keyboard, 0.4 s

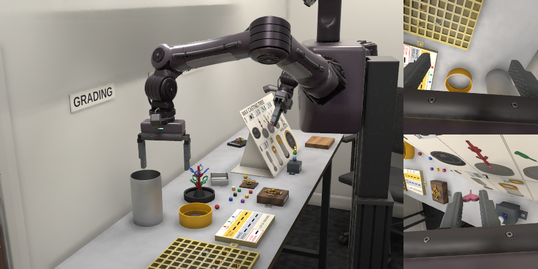R 290 496 1933, -39 76 -52, 24 63 74, 22. L -109 424 1217, 1 100 0, -98 1 20, 110. Base. Camera 696, -1 27 96, 100 2 0

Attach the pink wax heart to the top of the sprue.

R> a57 r28 s94 k5 q6 l7 x1
